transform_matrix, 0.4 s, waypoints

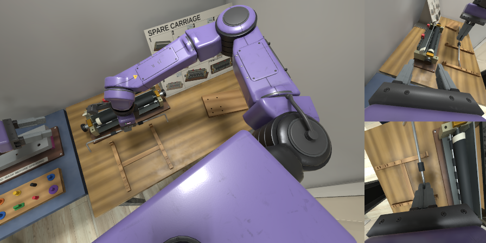R 439 -21 935, 5 20 -98, 98 -20 1, 5. L 596 218 969, 5 -87 -50, -100 -5 0, 56. Base. Head -36 63. Camera 102 -37 1497, 37 -27 -89, -59 -81 0
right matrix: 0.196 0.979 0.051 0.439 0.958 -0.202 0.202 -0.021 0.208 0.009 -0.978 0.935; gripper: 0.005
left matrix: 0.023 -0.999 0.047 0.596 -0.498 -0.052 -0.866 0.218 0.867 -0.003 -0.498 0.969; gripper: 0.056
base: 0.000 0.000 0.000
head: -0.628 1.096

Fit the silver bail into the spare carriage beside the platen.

right matrix: 0.086 0.929 0.360 0.472 0.977 -0.149 0.152 -0.039 0.195 0.338 -0.921 0.984; gripper: 0.000
left matrix: 0.023 -0.999 0.048 0.595 -0.498 -0.053 -0.865 0.218 0.867 -0.004 -0.499 0.969
